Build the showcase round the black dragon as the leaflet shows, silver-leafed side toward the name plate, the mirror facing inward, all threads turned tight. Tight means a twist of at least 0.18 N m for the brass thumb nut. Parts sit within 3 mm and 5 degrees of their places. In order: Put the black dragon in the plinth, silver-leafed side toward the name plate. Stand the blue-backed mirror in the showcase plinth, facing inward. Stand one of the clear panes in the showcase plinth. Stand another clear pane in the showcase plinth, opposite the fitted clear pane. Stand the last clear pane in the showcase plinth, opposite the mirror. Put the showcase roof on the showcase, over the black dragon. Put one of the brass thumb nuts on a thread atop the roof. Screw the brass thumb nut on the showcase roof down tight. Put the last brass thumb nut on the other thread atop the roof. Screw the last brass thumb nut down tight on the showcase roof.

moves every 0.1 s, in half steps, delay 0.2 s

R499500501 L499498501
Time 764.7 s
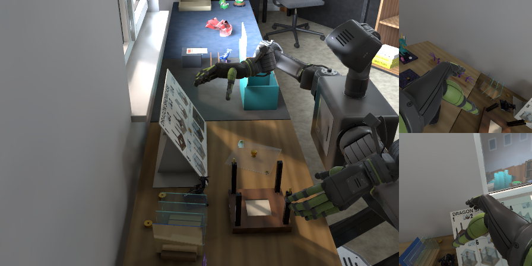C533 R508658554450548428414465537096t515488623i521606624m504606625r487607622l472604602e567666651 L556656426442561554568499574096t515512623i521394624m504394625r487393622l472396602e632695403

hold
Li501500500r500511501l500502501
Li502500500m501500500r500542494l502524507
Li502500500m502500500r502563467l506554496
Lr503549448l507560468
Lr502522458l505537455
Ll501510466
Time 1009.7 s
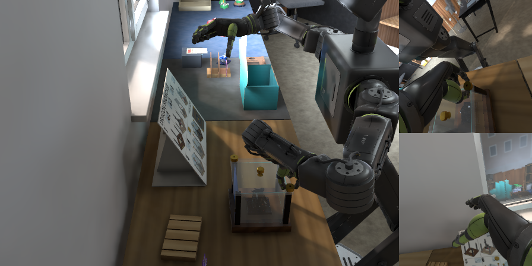C533 R507620554450548428414465537096t515488623i521606624m504606625r487607622l472604602e567629650 L559696473501600500408501460007t507467624i522435625m507456571r490459562l478459556e572637406

Lt497497500i503503500
Lt496500500i503501500
Lt495502500i504499500
L501500501t498503500i501497500
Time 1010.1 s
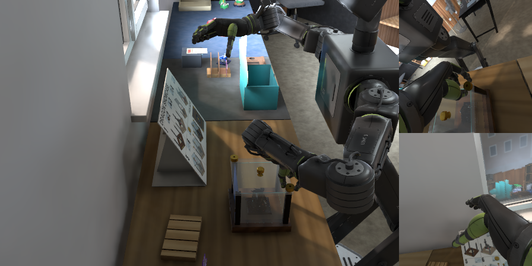C533 R507620554450548428414465537096t515488623i521606624m504606625r487607622l472604602e567629650 L559696473501600500408501460002t501464624i529438626m507456571r490459562l478459556e572637406

Lt505507500i496494500
Lt513508500i489492500
Lt516507500i485494500
Lt512502499i489498499
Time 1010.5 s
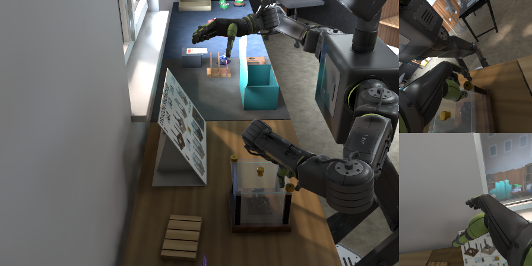C533 R507620554450548428414465537096t515488623i521606624m504606625r487607622l472604602e567629650 L559696474501600500408501460009t502468624i528434626m507456571r490459562l478459556e572637406

Lt506495499i495506499
Lt502488498i500513498
Lt501485497i502515497
Lt498487497i502514497
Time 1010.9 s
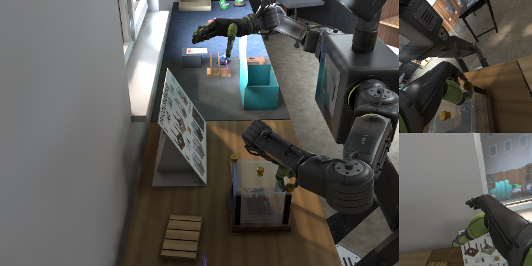C533 R507620554450548428414465537096t515488623i521606624m504606625r487607622l472604602e567629650 L559696474501600500408501460011t516470624i515432625m507456571r490459562l478459556e572637406

Li503514496
Lt497487496i504514496
Lt497486496
Lt497485496i504515495
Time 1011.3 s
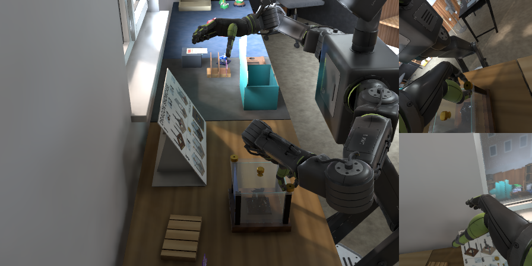C533 R507620554450548428414465537096t515488623i521606624m504606625r487607622l472604602e567629650 L559696474501600500408501460009t513469624i517434625m507456571r490459562l478459556e572637406

Lt498484497i504515496
Lt499483497i504516496
Lt501483497i502516496
Lt503484497
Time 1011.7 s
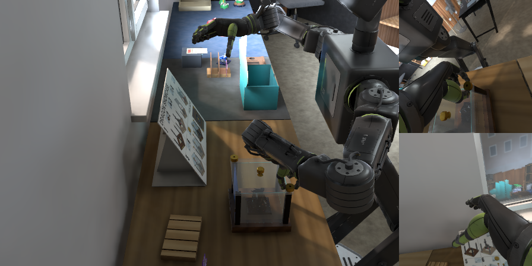C533 R507620554450548428414465537096t515488623i521606624m504606625r487607622l472604602e567629650 L559696474501600500408501460006t507467624i523436625m507456571r490459562l478459556e572637406

Lt497499500i502502500
Lt495502500i503499500
Lt496503500i503498499
Lt501506500i498495499
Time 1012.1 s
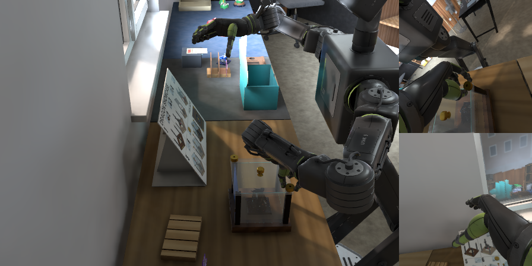C533 R507620554450548428414465537096t515488623i521606624m504606625r487607622l472604602e567629650 L559696473501600500408501460001t501463624i529439626m507456571r490459562l478459556e572637406

Lt509508500i491492500
Lt515508500i486493500
Lt515505500i487496500
Lt509498500i493503500
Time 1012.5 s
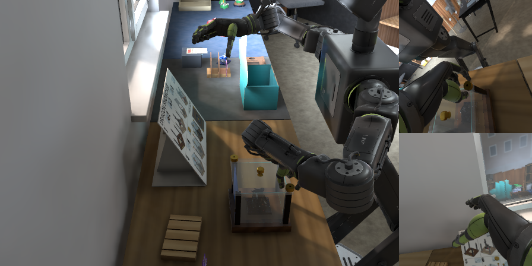C533 R507620554450548428414465537096t515488623i521606624m504606625r487607622l472604602e567629650 L559696474501600500408501460013t508471624i522431625m507456571r490459562l478459556e572637406

Lt504490498i499510499
Lt501485497i501515498
Lt498486497i502514497
Lt497487496i502514496
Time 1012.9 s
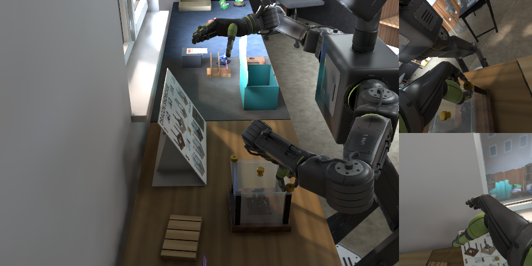C533 R507620554450548428414465537096t515488623i521606624m504606625r487607622l472604602e567629650 L559696474501600500408501460010t516470624i515433625m507456571r490459562l478459556e572637406

Lt497487496i503514496
Lt497486496i504514496
Lt497485496i505514496
Lt498484497i505515496
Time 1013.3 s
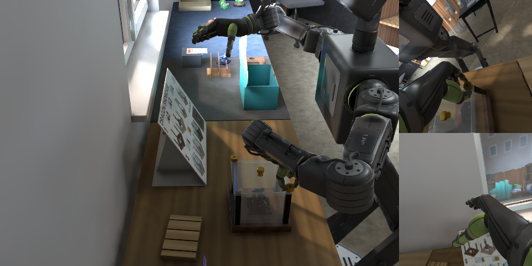C533 R507620554450548428414465537096t515488623i521606624m504606625r487607622l472604602e567629650 L559696474501600500408501460009t513469624i516434625m507456571r490459562l478459556e572637406

Lt499483497i504516496
Lt500483497
Lt502484497i500516495
Lt497498500i503503500
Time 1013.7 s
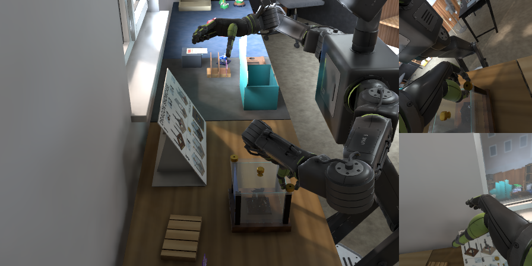C533 R507620554450548428414465537096t515488623i521606624m504606625r487607622l472604602e567629650 L559696473501600500408501460004t505466624i525437626m507456571r490459562l478459556e572637406

Lt496501500i504500500
Lt495502500i503498500
Lt498504500i500497499
Lt506507500i494493500
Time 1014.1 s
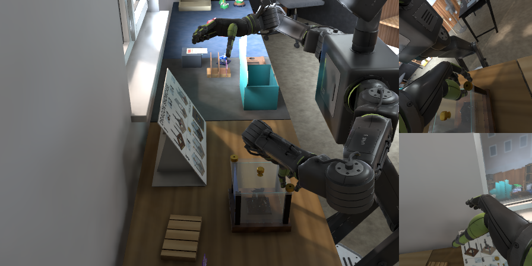C533 R507620554450548428414465537096t515488623i521606624m504606625r487607622l472604602e567629650 L559696474501600500408501460002t500464624i530438626m507456571r490459562l478459556e572637406

Lt514508500i488492500
Lt516506500i485494500
Lt511501499i490500499
Lt505493499i496508499
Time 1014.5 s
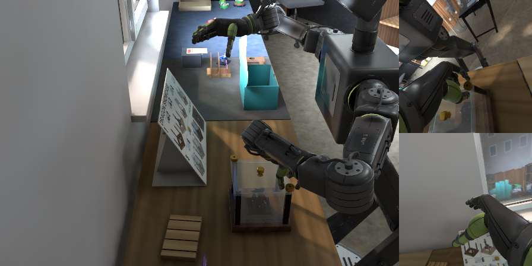C533 R507620554450548428414465537096t515488623i521606624m504606625r487607622l472604602e567629650 L559696474501600500408501460014t509472624i522430626m507456571r490459562l478459556e572637406

Lt502487497i501514498
Lt501485497i502515497
Lt498487497
Lt497487496i503514496
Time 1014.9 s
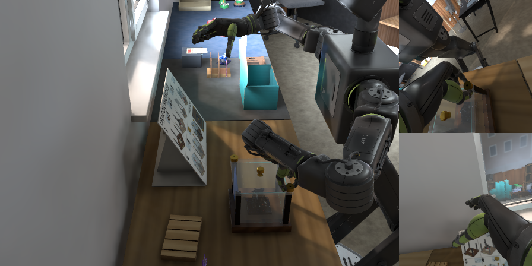C533 R507620554450548428414465537096t515488623i521606624m504606625r487607622l472604602e567629650 L559696474501600500408501460010t516469624i515434625m507456570r490459562l478459556e572637406

Lt497486496i504514496
Lt497485496i505514496
Lt497485496i505515496
Lt498484497i504516496
Lt499483497i502516496
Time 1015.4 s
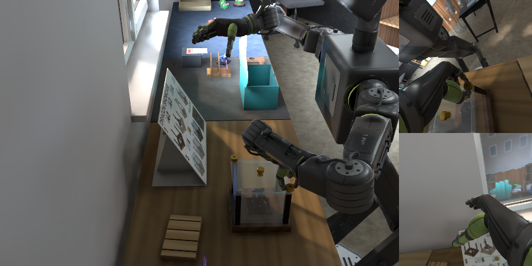C533 R507620554450548428414465537096t515488623i521606624m504606625r487607622l472604602e567629650 L559696474501600500408501460009t511469624i518434625m507456571r490459562l478459556e572637406

Li500516496
Lt503484497
Lt497499500i503501499
Lt495502500i504498499
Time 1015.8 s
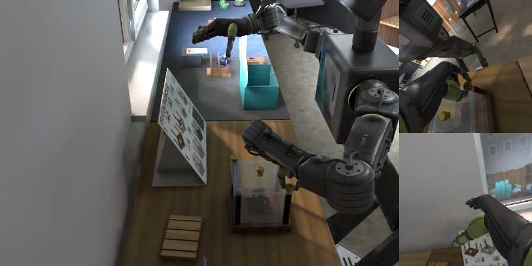C533 R507620554450548428414465537096t515488623i521606624m504606625r487607622l472604602e567629650 L559696473501600500408501460002t503464624i526438626m507456571r490459562l478459556e572637406

Lt497504500i503497500
Lt503507500i497495500
Lt511508500i490493500
Lt515507500i485494500
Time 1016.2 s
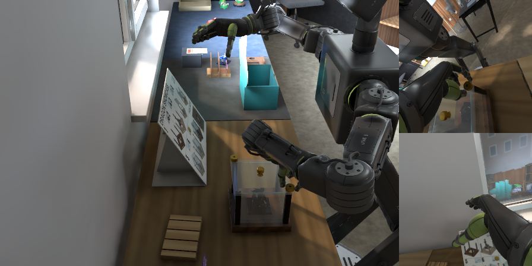C533 R507620554450548428414465537096t515488623i521606624m504606625r487607622l472604602e567629650 L559696474501600500408501460003t498465624i531437625m507456571r490459562l478459556e572637406

Lt513503500i488497500
Lt507497499i494504499
Lt503489498i500511498
Lt501485497i502515497
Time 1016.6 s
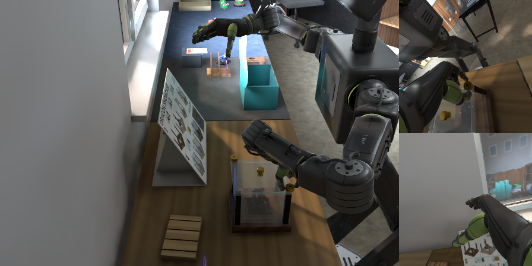C533 R507620554450548428414465537096t515488623i521606624m504606625r487607622l472604602e567629650 L559696474501600500408501460015t514473624i516430625m507456571r490459562l478459556e572637406

Lt498487497i502514497
Lt498487497
L503500500t497487496i503514496
Lt497486496i504514496
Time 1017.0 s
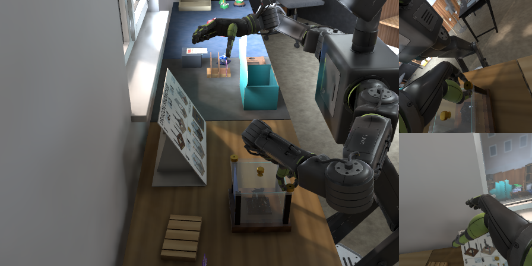C533 R507620554450548428414465537096t515488623i521606624m504606625r487607622l472604602e567629650 L559696474501600500408501460009t515469624i515434625m507456570r490459562l478459556e572637406

Lt497485496i505515496
Lt498484497i505515496
Lt499483497i504516496
Lt501483497i502516496
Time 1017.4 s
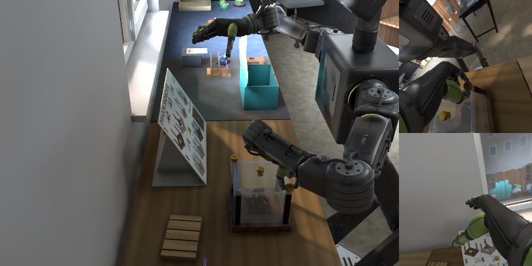C533 R507620554450548428414465537096t515488623i521606624m504606625r487607622l472604602e567629650 L559696474501600500408501460007t508468624i522435625m507456571r490459562l478459556e572637406

Lt502484497i499515496
Lt497498500i502502500
Lt496502500i504499500
Lt496503500i504498500
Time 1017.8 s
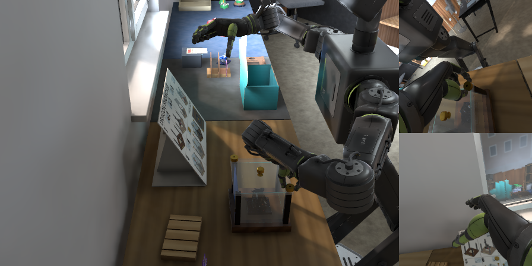C533 R507620554450548428414465537096t515488623i521606624m504606625r487607622l472604602e567629650 L559696473501600500408501460001t502463624i528439626m507456571r490459562l478459556e572637406

Lt500505500i500496500
Lt507508500i492493500
Lt514508500i486493500
Lt515506500i486495500
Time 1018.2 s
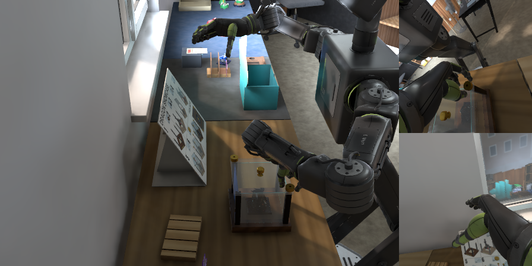C533 R507620554450548428414465537096t515488623i521606624m504606625r487607622l472604602e567629650 L559696474501600500408501460009t501468624i528434626m507456571r490459562l478459556e572637406

Lt510499499i492501499
Lt505491498i498509498
Lt502486497i501515497
Lt498486497i502515497
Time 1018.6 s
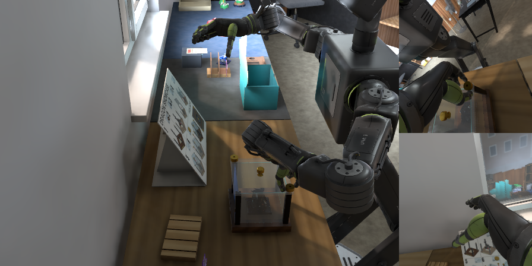C533 R507620554450548428414465537096t515488623i521606624m504606625r487607622l472604602e567629650 L559696474501600500408501460014t516472623i515431625m507456571r490459562l478459556e572637406

hold
Lt498487497
Lt498486496i504514496
Lt497486496
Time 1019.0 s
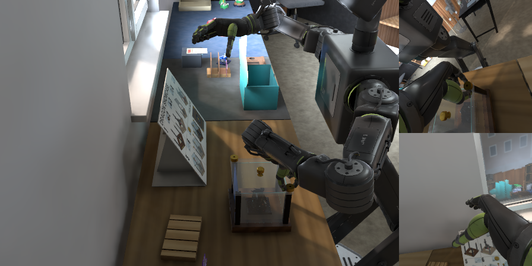C533 R507620554450548428414465537096t515488623i521606624m504606625r487607622l472604602e567629650 L559696474501600500408501460009t514469624i515434625m507456571r490459562l478459556e572637406

Lt498485496i505514496
Lt499484497i504515496
Lt500484497
Lt501484497i500515496
